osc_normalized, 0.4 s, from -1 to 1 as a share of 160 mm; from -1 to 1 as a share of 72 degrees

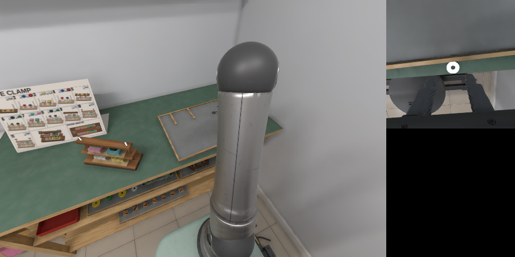R 385 -279 831, 0 0 -100, 0 -100 0, 42. Base. Camera 6 118 1394, 64 -28 -71, -39 -92 0

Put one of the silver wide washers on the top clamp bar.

[-0.003, -0.029, -0.287, -0.003, 0.001, 0.000, 0.49, 0.000, 0.000, 0.000]
